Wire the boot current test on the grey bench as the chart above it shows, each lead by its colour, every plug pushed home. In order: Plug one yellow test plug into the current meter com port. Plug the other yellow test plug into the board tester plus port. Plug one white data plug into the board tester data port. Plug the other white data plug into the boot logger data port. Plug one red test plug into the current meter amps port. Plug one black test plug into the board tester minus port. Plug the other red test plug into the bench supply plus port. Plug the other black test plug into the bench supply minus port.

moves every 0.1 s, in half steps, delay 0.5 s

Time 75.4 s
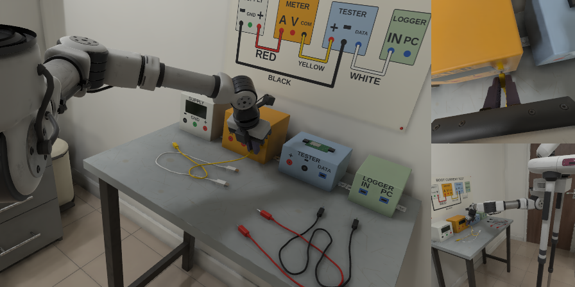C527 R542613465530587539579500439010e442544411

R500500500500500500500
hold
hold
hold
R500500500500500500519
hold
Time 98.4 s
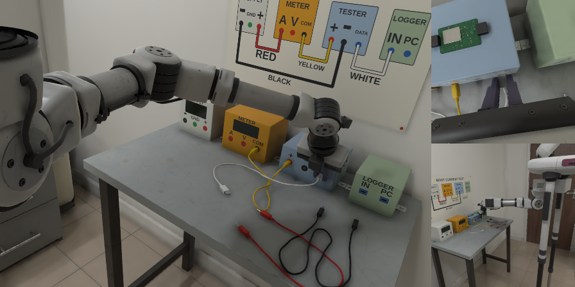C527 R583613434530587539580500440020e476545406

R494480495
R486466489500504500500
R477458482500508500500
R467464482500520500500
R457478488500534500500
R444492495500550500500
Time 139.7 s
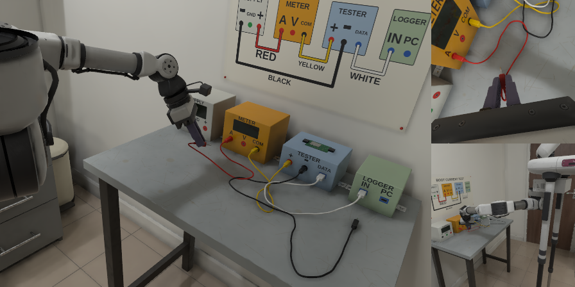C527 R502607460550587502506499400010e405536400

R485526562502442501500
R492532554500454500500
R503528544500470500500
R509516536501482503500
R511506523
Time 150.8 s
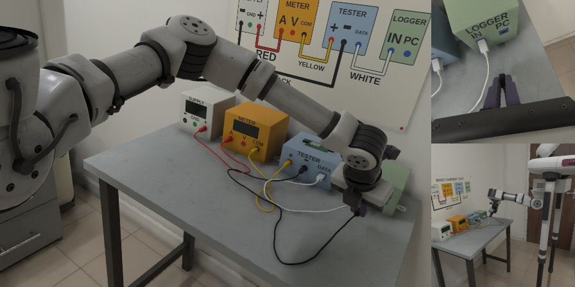C527 R595613399536587534570499428010e492529399

R403488582500496500500
R399498584500496500500
R398498586500496500500
R399500584499496502500e409484509
R398500586499496502500e411484504
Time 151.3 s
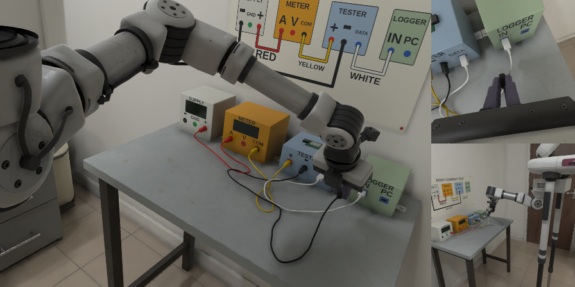C527 R581606411536586535571499429010e477522404

R398500586e413490500
R398500586500496500500e415494496
R399500584
R399500584502496501500
R398500586502496501500
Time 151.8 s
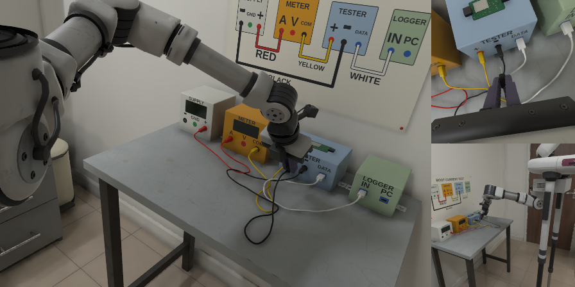C527 R555606434534587536573500432010e452518408

R398502586500496500500
R398500586500496500500
R397500583500496500500
R399500584500496500500
R399502584500496500500
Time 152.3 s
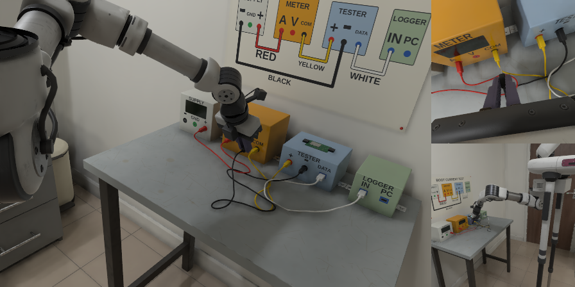C527 R528606456533586538575500434010e431518406

R399506584500496500500
R400514583500496500500
R411526579502496501500
R426534571502496501500
R454528558
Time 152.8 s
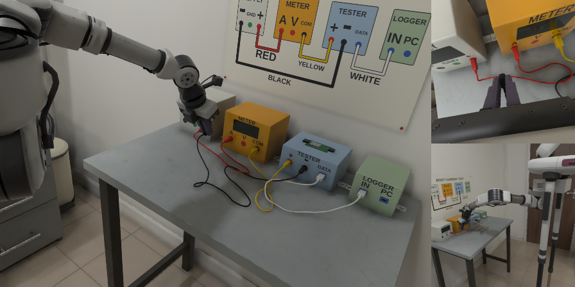C527 R501606479532586539577500437010e416524403

R480518546
R500510531
R509504518
R507498508
hold
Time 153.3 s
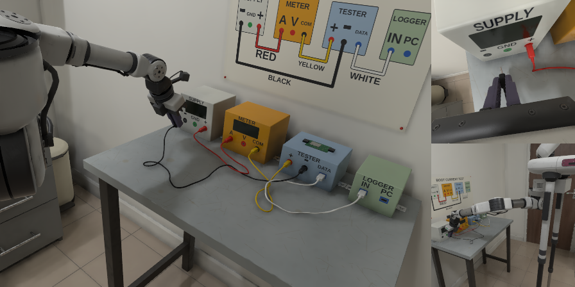C527 R481612499531586540579500439010e412536404

hold
hold
hold
R503500504498500499500
R505500507
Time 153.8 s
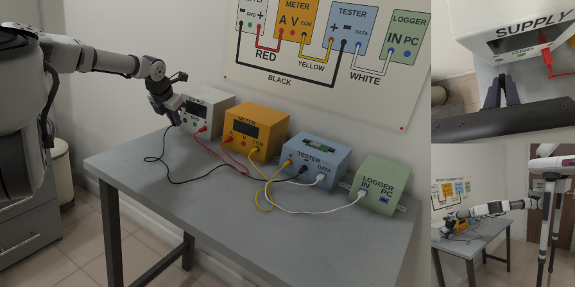C527 R481613503530586540579501439010e416539405

R509502509
R506500510
R506500510
R506500510
R509500509
R506500510
R510502512
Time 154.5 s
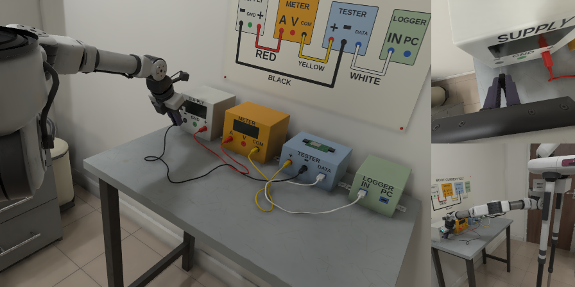C527 R483613505531587540579500439010e419541406

R510502512
R510502512
R510502512
R513502515
R514502516
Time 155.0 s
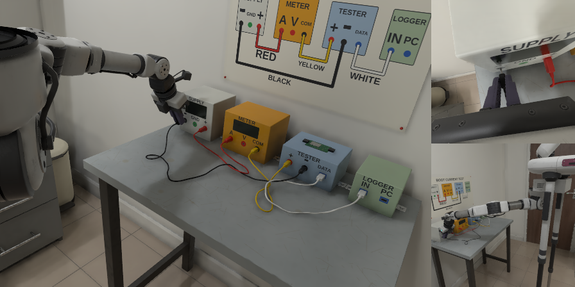C527 R484613507530587539579500439010e422542407

R509502509
R505502504
R503502504
hold
hold
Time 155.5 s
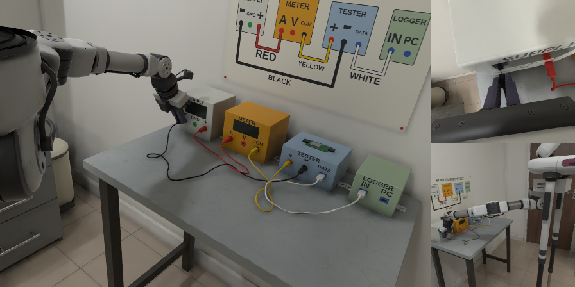C527 R485613508530587539579500439010e425543408

R500500500500500500500
hold
hold
hold
R500502500500500500519
hold
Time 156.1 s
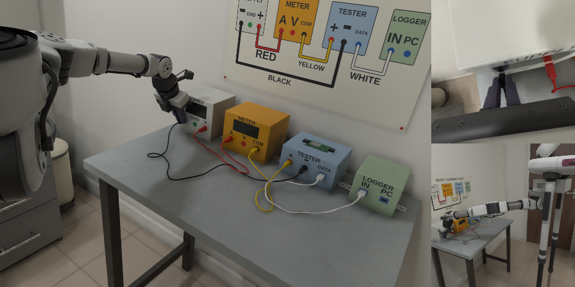C527 R485613509530587539579500439010e425543408

hold
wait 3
R500496500
R499488497
R495476491
R484454479
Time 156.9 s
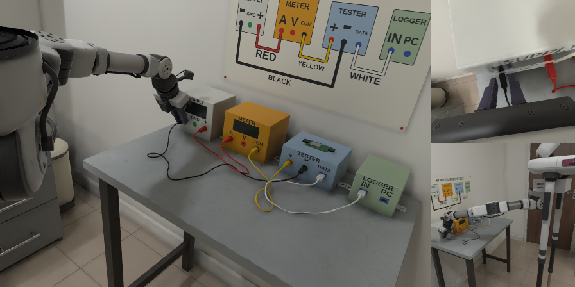C527 R485613509530587539579500439029e424543408

R472432466
R465416454
R461414448501500498540
R462420450498500499540
R467434457498500499540
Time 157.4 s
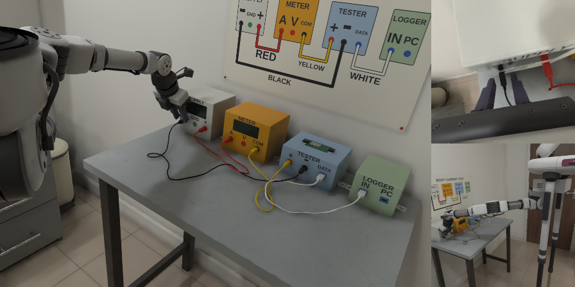C527 R484608507530587539579500439029e421539407

R479454470498500499540
R486476482500500500537
hold
R498498499
hold
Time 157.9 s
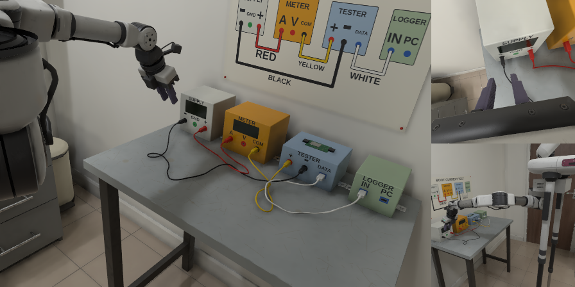C527 R475588494531586540580500440042e405523398

hold
hold
hold
hold
hold
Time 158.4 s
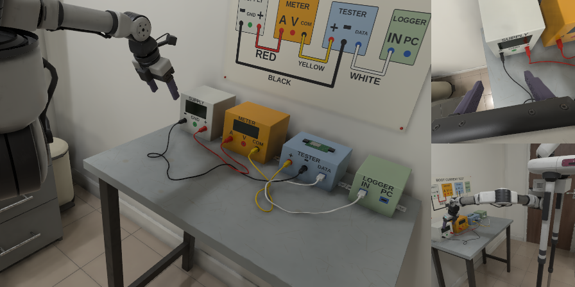C527 R473585492531586540580500440079e402520396

hold
hold
hold
hold
hold
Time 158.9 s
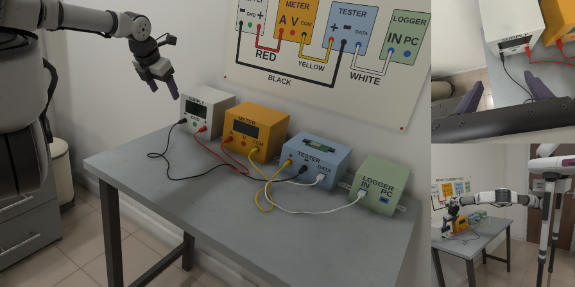C527 R473585492531586540580500440079e402520396

done
